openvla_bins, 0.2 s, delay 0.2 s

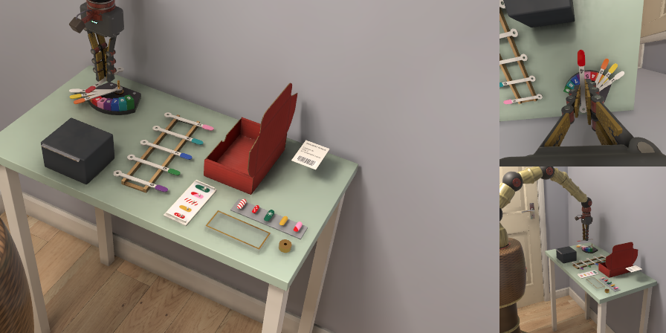R -351 -231 1636, -7 76 65, -86 -38 34, 8. Camera 1043, 8 -75 -66

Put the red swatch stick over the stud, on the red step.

125 134 137 127 130 132 0
